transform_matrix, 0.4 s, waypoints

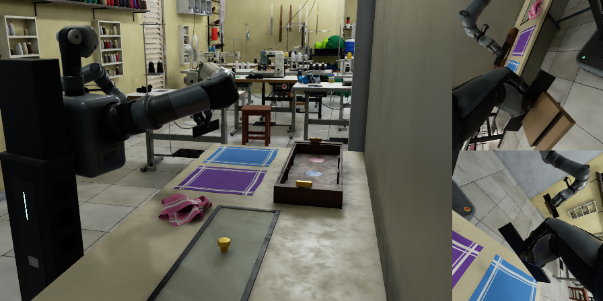R 496 -200 156, 29 5 -96, -17 99 0, 0, tips 17 37 124, 24 54 125, 6 53 125, -13 48 121. L 497 238 147, 28 -4 -96, 17 99 0, 3, tips 17 -40 123, 25 -64 125, 6 -55 124, -13 -54 121. Base. Camera -890 -1143 501, 83 50 -26, 52 -86 -1
right matrix: -0.941 -0.172 0.291 0.496 -0.166 0.985 0.046 -0.200 -0.294 -0.004 -0.956 0.156; gripper: 0.000; thumb: 0.017 0.037 0.124; index: 0.024 0.054 0.125; middle: 0.006 0.053 0.125; ring: -0.013 0.048 0.121
left matrix: -0.944 0.172 0.282 0.497 0.167 0.985 -0.045 0.238 -0.285 0.005 -0.958 0.147; gripper: 0.003; thumb: 0.017 -0.040 0.123; index: 0.025 -0.064 0.125; middle: 0.006 -0.055 0.124; ring: -0.013 -0.054 0.121
base: 0.000 0.000 0.000

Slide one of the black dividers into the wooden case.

right matrix: -0.941 -0.172 0.292 0.495 -0.166 0.985 0.047 -0.200 -0.295 -0.005 -0.955 0.157; thumb: 0.020 0.070 0.107; index: 0.022 0.029 0.112; middle: 0.006 0.049 0.123; ring: -0.012 0.040 0.117
left matrix: -0.943 0.172 0.283 0.496 0.167 0.985 -0.043 0.238 -0.286 0.006 -0.958 0.148; gripper: 0.000; thumb: 0.023 -0.069 0.107; index: 0.023 -0.040 0.115; middle: 0.006 -0.043 0.118; ring: -0.013 -0.048 0.118
base: 0.112 0.000 -0.002
